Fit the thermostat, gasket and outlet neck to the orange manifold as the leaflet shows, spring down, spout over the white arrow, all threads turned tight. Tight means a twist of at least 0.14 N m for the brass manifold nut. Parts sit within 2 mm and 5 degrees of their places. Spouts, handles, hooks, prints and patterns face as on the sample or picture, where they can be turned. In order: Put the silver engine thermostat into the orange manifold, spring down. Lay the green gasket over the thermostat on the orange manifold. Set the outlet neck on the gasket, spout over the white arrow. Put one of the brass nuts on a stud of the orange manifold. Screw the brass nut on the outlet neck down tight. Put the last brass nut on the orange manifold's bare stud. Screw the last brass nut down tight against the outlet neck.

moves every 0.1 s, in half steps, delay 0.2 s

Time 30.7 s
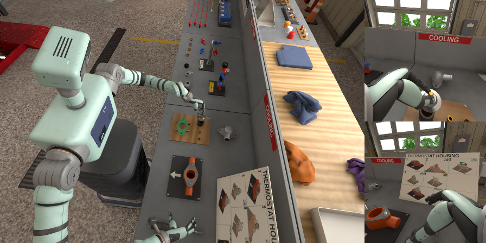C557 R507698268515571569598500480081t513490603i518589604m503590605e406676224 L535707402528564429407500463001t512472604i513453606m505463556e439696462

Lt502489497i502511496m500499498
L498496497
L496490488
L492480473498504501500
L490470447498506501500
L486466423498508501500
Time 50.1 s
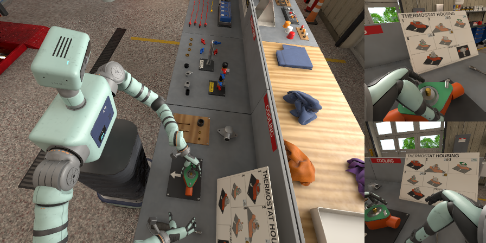C557 R507698267515571569598500480081t513490603i518589604m503590605e406676224 L519717317492579440401499512055t513507604i513415605m505463558e470699414

L498476504i500496499
L500462510m500500501
L503446518500498500500e518482511
L513446530t500491502i500504501
L528458549497496500500t500477504i500518504m500500498
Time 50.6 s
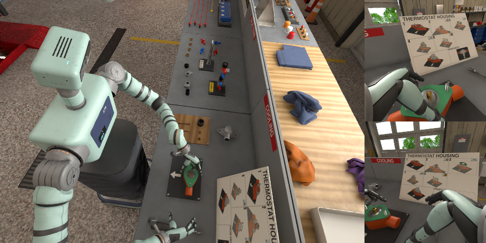C557 R507698267515571569598500480081t513490603i518589604m503590605e406676224 L519713318492579440401499512060t513510603i513411604m505464562e471698414

L541472567497492500500t500496501i500504501m500500501
L549486581497492500500m500500501
L554492587497490500500m500500501
L557494588499490498500i500498499
L555494586499490498500
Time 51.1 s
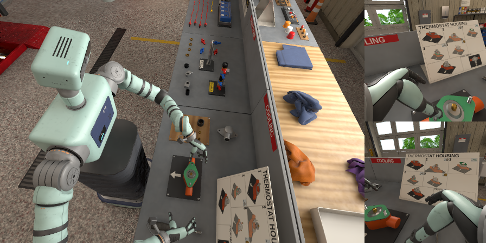C557 R507698267515571569598500480081t513490603i518589604m503590605e406676224 L528703332495578438400499507047t513501606i513419606m505464562e474693425

L555494586497490500500
L557494588497490500500
L557494588497490500500
L557494588499490498500
L557494588499490498500
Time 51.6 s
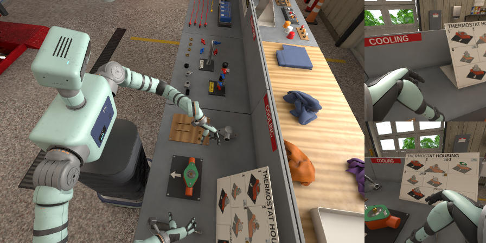C557 R507698267515571569598500480081t513490603i518589604m503590605e406676224 L545702356501577436400499497052t513505605i513417605m505463562e473689438

L555492586497490500500
L555494586497490500500
L555494586499488498500
L554494584499488498500
L547500572499490498500
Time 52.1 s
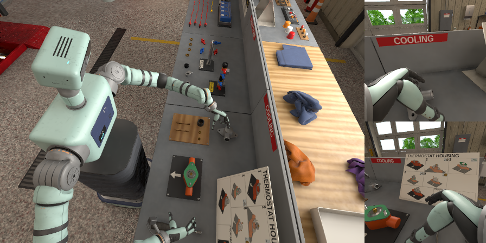C557 R507698268515571569598500480081t513490603i518589604m503590605e406676224 L561701380507575435401499488052t513505605i513417605m505463562e473682446

L535512549499492498500
L523524527500492500500
L512530506500494500500
L505530496500496497500
L501526494500496497500
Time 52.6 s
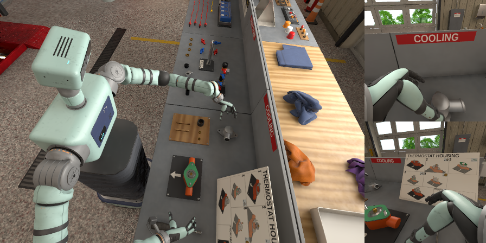C557 R507698268515571569598500480081t513490603i518589604m503590605e406676224 L573704396513574435402499480052t513505605i513417605m505463562e475680446

L498518494
L498506497
hold
hold
hold
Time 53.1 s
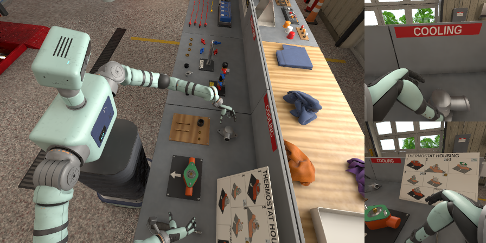C557 R507698268515571569598500480081t513490603i518589604m503590605e406676224 L574711395515574435403500477052t513505605i513417605m505463562e475682444

hold
L497496500
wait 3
Li501499501m500500504
Lt500502500i502497500m499496519
Lt500504499i504495499m498478536
Lt500505499i504496499m498456538
Li503497499m499455525
hold
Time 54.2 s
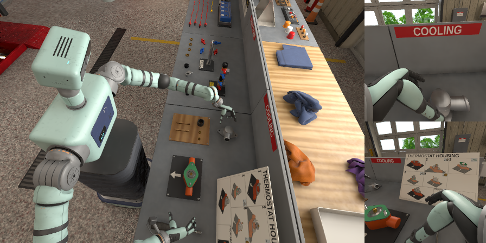C557 R507698268515571569598500480081t513490603i518589604m503590605e406676224 L574711395515574435403500477055t513506604i514415605m505463573e475682444

Lm500482501
Lm500491499
hold
hold
Lm500499500
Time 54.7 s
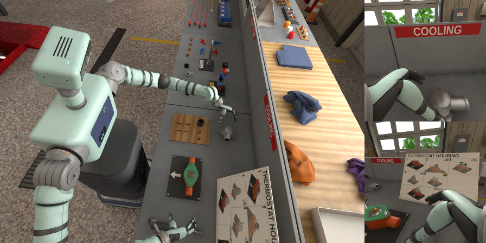C557 R507698268515571569598500480081t513490603i518589604m503590605e406676224 L574711395515574435403500477081t513510603i517411604m503414606e475682444

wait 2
L499506496t500495501i500505501m500503500
L502516489m500505500
L502524483m500505500
L501530479t500495501i500503501m500501500
L503532478500498500500t500499500i500501500m500502500
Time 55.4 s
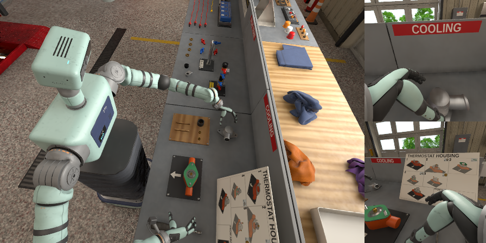C557 R507698268515571569598500480081t513490603i518589604m503590605e406676224 L575713393515574435403500477079t513506604i517415605m503413605e475683442

L504530479t500497500i500504500m500503500
L502526483t500495500i500505500m500505500
L500520487i500505500m500505500
Lt500495500i500505500m500505500
L499500498t500495500i500505500m500505500
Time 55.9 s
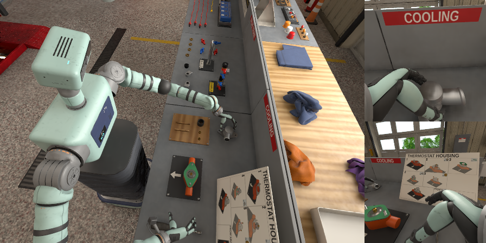C557 R507698268515571569598500480081t513490603i518589604m503590605e406676224 L576722387516574435403500477069t513501605i517421605m503418605e476686436

Lt500495500i500505500m500505500
Lt500495500i500505500m500505500
Lt500495500i500505500m500505500
Lt500496500i501500500m500505500
Lt500499500m500505500
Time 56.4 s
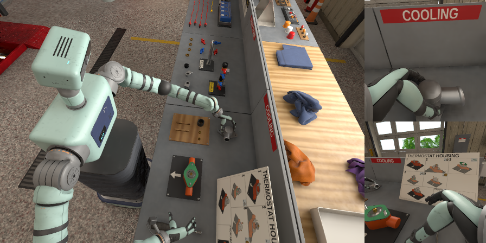C557 R507698268515571569598500480081t513490603i518589604m503590605e406676224 L576723387516574435403500477057t513495605i517426605m503425605e477686434

Lt500501500m500505500
L497496502t500493500i500506500m500502500
Lt501475497i499517499m500507499
Lt503459489i499527495m500512497
Lt504457486i499528494m500514497
Lt504457485i499529493m501516496
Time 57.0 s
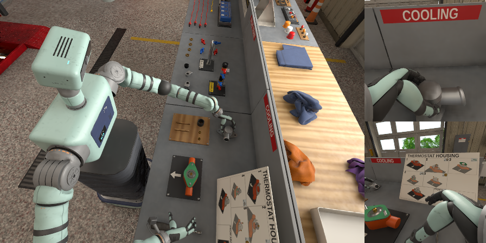C557 R507698268515571569598500480081t513490603i518589604m503590605e406676224 L576723387516574435403500477051t513492605i518429605m503429605e477686434

L498496501498500501500
Li499530493
L498496501500500500500
L497494500
L497484500
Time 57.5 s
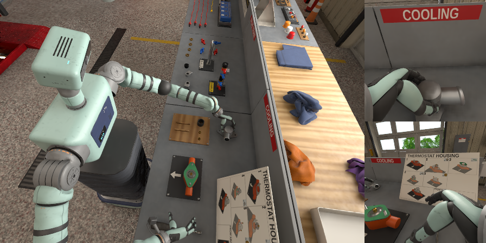C557 R507698268515571569598500480081t513490603i518589604m503590605e406676224 L576723387515574435403500477048t513490605i518430605m503429605e477686434

L497470502
L497454502
L497444502
L498450501
L498464501
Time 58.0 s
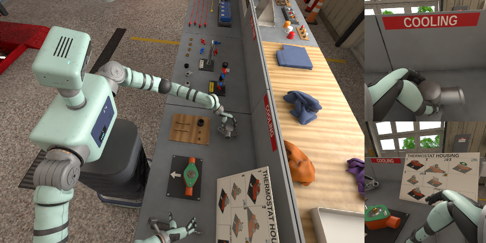C557 R507698268515571569598500480081t513490603i518589604m503590605e406676224 L576717387516574435403500477048t513490605i518430605m503429605e477685436

L497480500
hold
hold
L492488496500504500500
L486476488500510500500
L479460476500520500500
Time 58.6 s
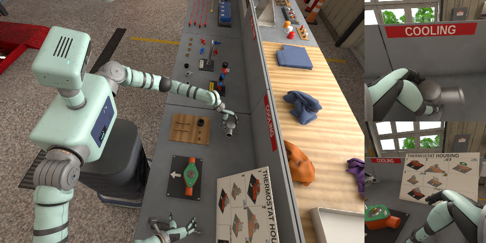C557 R507698268515571569598500480081t513490603i518589604m503590605e406676224 L576711387515574435403500477048t513490605i518430605m503429605e478683438

L472450466500528500500
L466448458500534500500
L459454453500536500500
L454462447498536501500
L451472442498536501500
